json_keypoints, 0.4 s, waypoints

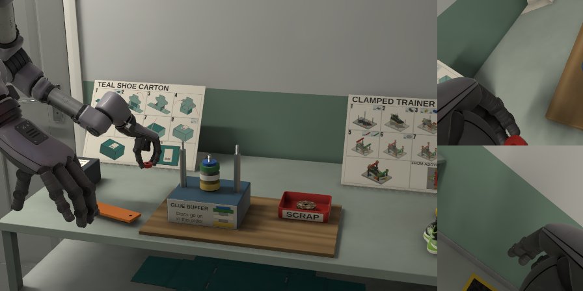R 487 -386 389, 0 0 -100, 100 0 0, 96, tips 15 -12 123, 26 105 124, 5 106 125, -16 106 122, -40 102 103. L 277 528 102, 0 0 -100, -59 -81 0, 23, tips 15 -26 124, 22 -65 125, 5 -62 126, -11 -40 59, -27 -38 54. Base. Camera 918 -1102 763, -23 91 -33, 97 25 0
{"right": {"points": [486.7, -386.1, 509.5, 428.7, -386.1, 389.5, 544.7, -386.1, 389.5], "thumb": [15.0, -12.1, 123.1], "index": [25.9, 105.4, 124.4], "middle": [5.0, 106.3, 125.3], "ring": [-16.1, 106.2, 121.7], "little": [-39.7, 102.0, 103.2]}, "left": {"points": [276.4, 527.4, 222.1, 264.1, 510.3, 102.0, 289.1, 544.9, 102.1], "thumb": [15.3, -26.1, 124.3], "index": [22.1, -65.1, 125.0], "middle": [5.0, -62.4, 125.9], "ring": [-11.4, -39.9, 58.8], "little": [-27.2, -38.0, 53.9]}, "base": [0.0, 0.0, 0.000]}

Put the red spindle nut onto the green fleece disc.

{"right": {"points": [486.8, -386.1, 509.6, 428.9, -386.1, 389.6, 544.9, -386.1, 389.7]}, "left": {"points": [343.1, 492.4, 300.0, 335.3, 482.2, 180.0, 351.4, 503.3, 180.1], "thumb": [15.3, -40.4, 120.2], "index": [22.1, -61.1, 124.0], "middle": [5.0, -52.4, 120.9], "ring": [-11.4, -40.9, 57.6], "little": [-27.2, -39.0, 51.9]}, "base": [0.1, 0.0, 0.000]}
